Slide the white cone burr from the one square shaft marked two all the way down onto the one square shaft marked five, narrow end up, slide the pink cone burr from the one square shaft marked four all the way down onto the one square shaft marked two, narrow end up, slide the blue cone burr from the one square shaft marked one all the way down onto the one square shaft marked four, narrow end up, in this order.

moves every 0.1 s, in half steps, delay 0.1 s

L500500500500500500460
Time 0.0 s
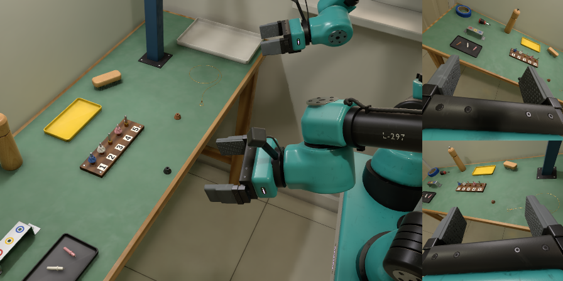C545 R541670519404528504508511599094 L506653384409534523521490597094

L492504509499500497460
L480512522499500493460
L464522539496500489460
L450532555496500485460
L438540569493500480463
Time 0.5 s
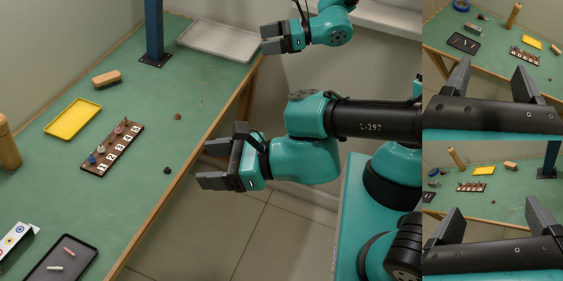C545 R541670519404528504508511599094 L500656390411540522520491597060

L433544576492500479500
L429548578492502477500
L429550578492502477500
L429552578492500477500
L432554577492500477500
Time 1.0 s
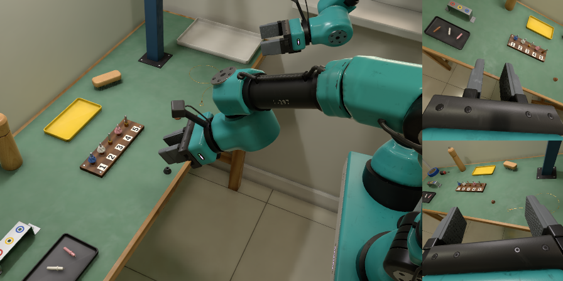C545 R541670519404528504508511599094 L481669412421559519519494598027

L430556577492502477500
L433556576494502478500
L435556576494502478500
L434558574494502478500
L434562574495502476500
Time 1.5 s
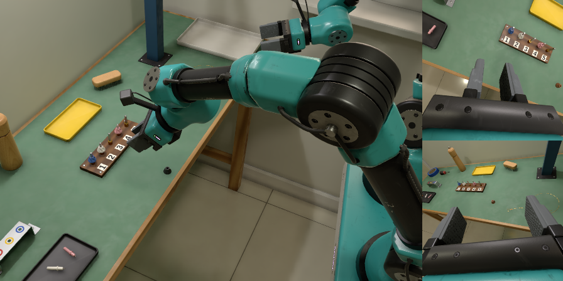C545 R541670519404528504508511599094 L462684434437576515519497598027

L436564573492502477500
L435568575492502477500
L437568571494500478500
L439568565494500478500
L446560560495502481500
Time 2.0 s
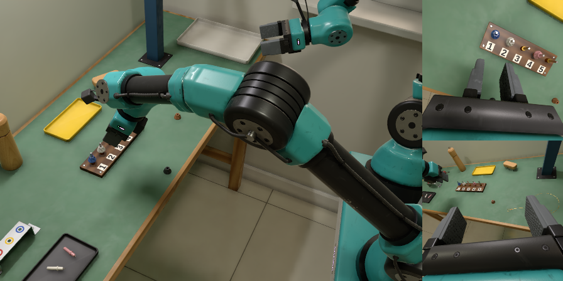C545 R541670519404528504508511599094 L445702454455589510519499598027

L457552549496502485500
L469540537498500490500
L481522520499500493500
L492508508
hold
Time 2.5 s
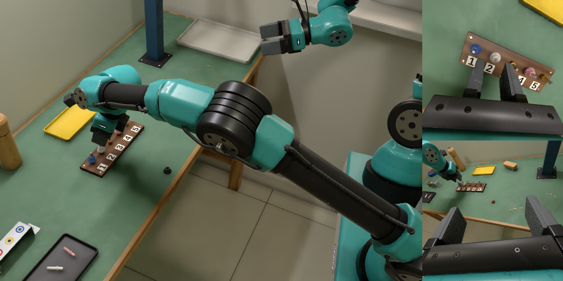C545 R541670519404528504508511599094 L436712464466594507521500598027

hold
L498500499
L491510505
L484520511
L487526510
L491528507499502502500
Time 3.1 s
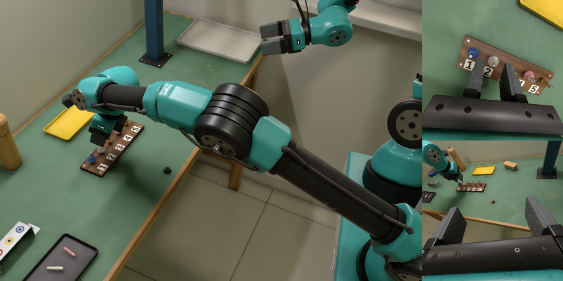C545 R541670519404528504508511599094 L434714466466594507521500598027

L494534504
L499538502
L500534500
L501528498
L501520498
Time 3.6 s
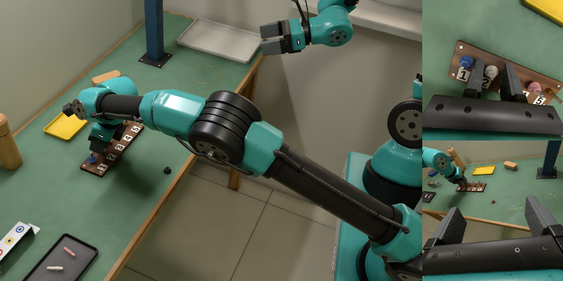C545 R541670519404528504508511599094 L433723467465594507521500598027

L500512500
L500506500
hold
L500500500
hold
L500500500500500500483
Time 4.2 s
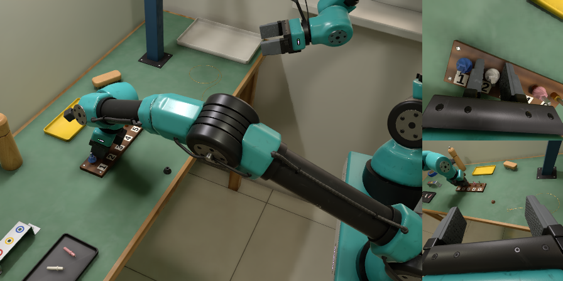C545 R541670519404528504508511599094 L433726466465594507521500598027

hold
hold
hold
L500498500
L500484500
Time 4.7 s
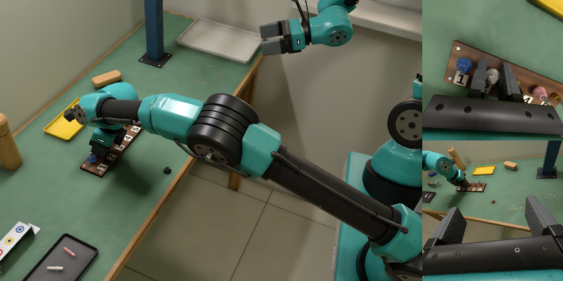C545 R541670519404528504508511599094 L433726466465594507521500598021

L500468500
L500456500
L499456502
L503462508500504500500
L509476519500510500500
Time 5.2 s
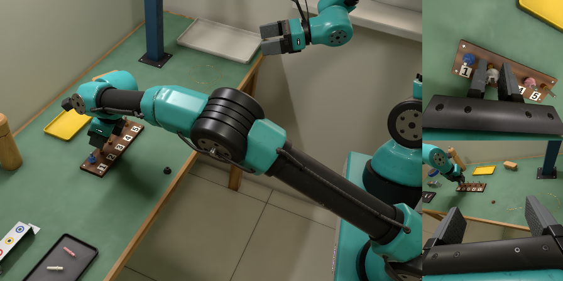C545 R541670519404528504508511599094 L433717467465593508522500598021

L524486541500514500500
L535492561500520500500
L541496572500522500500
L540500574501522498500
L541502572501522498500
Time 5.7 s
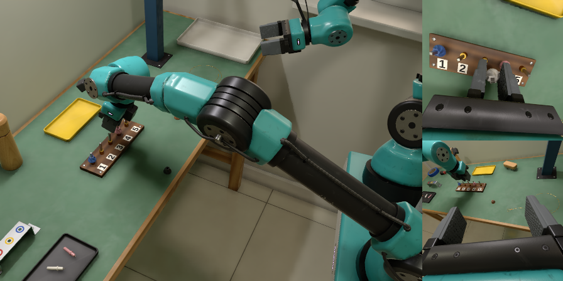C545 R541670519404528504508511599094 L441714481467593513538500593021

L539508567500520500500
L527512549502516501500
L513512525502512501500
L506508511
L503502503500502500500
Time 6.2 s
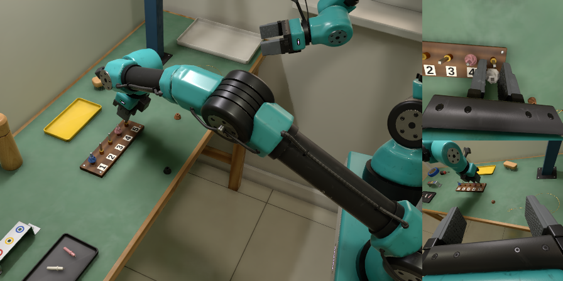C545 R541670519404528504508511599094 L449716494469593518552500586021

hold
L500500500
hold
L497502503
L492504503
L491506505
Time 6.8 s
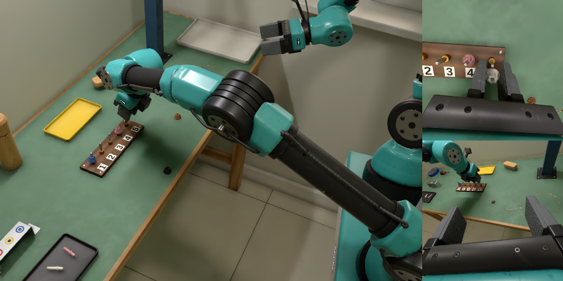C545 R541670519404528504508511599094 L448717494469593518552500586021

L492506503500498500500
L492506503
L494506504
L497510501
L500508500500498500500
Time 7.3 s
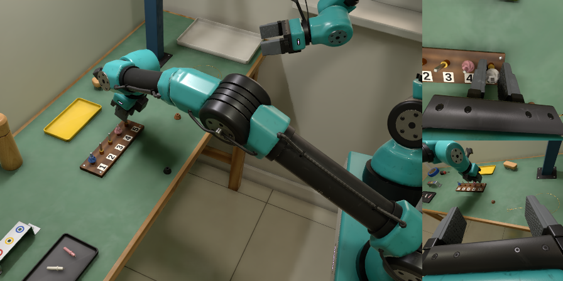C545 R541670519404528504508511599094 L446718495469593518551500586021

L500506500500494500500
L500504500500492500500
L498504499500492500500
L498504499500494500500
L500506500500500500500
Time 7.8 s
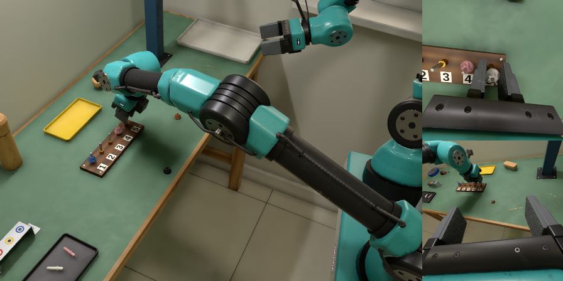C545 R541670519404528504508511599094 L446720495469593517546500589021

L500510500500504500500
L499512502500504500500
L500510500
L500510500
L498510499
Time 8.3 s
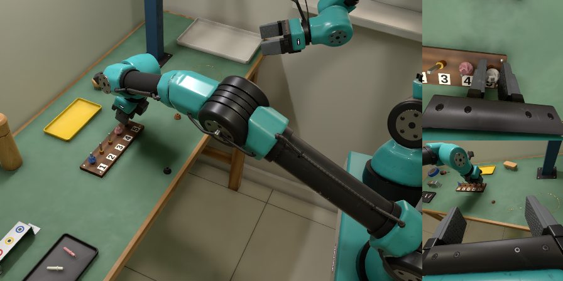C545 R541670519404528504508511599094 L446722495469594517548500588021

L500510500
L500512500
L500514500
L500510500
L500510500
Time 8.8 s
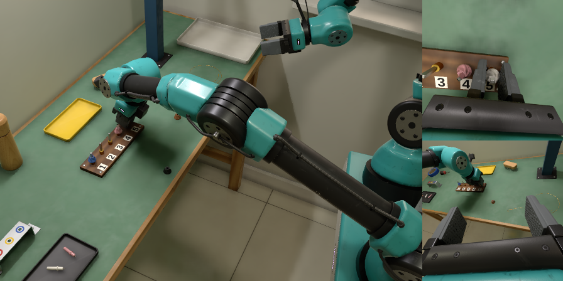C545 R541670519404528504508511599094 L446725495469594517548500588021

L498508499
hold
hold
L500498500500500500510
L500498500500500500507
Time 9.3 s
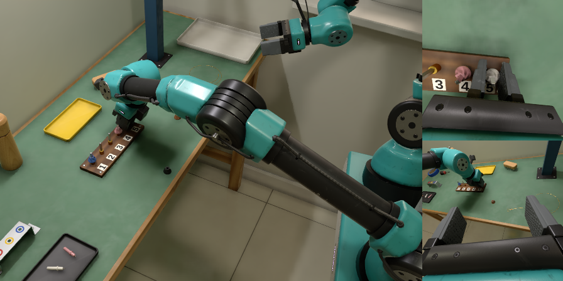C545 R541670519404528504508511599094 L446726495469594517548500588021

L500498500
hold
hold
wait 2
L500484500
L499470502
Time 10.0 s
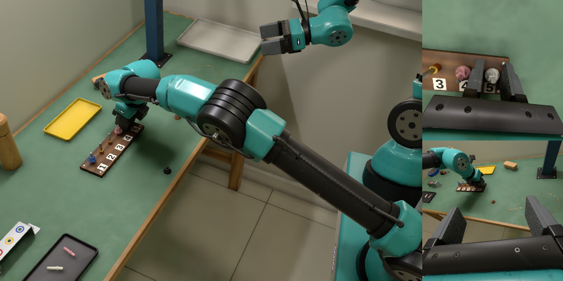C545 R541670519404528504508511599094 L446726495469594517548500588028

L499460502
L498458499
L496462489500494500500
L491474481500486500500
L485486470500480500500
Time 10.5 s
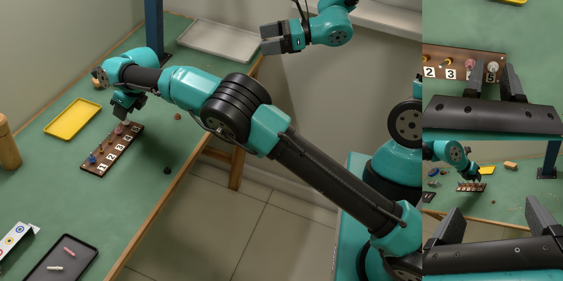C545 R541670519404528504508511599094 L445715494468594516545500589028

L482498462500476500500
L483512464498478499500
L488526473498484499500
L495534487500492500500
L500536496
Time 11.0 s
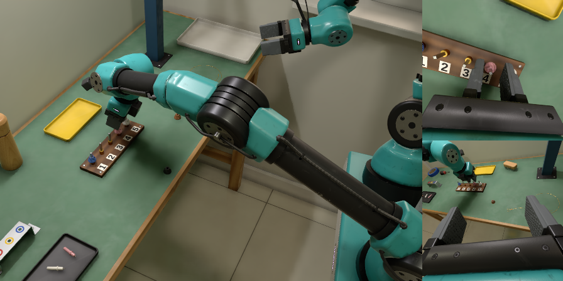C545 R541670519404528504508511599094 L441719486467594510528500596028

L502534501
L502528501
L500522500
L498514499
hold
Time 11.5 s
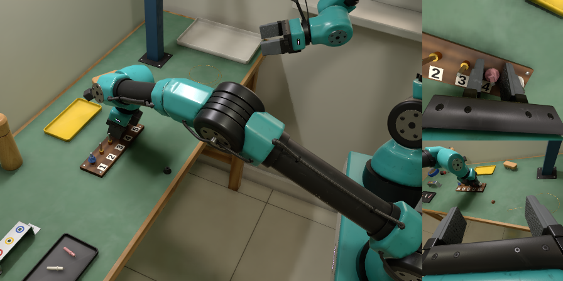C545 R541670519404528504508511599094 L441726486467594510528500596028

hold
hold
L500500500500500500483
hold
hold
hold
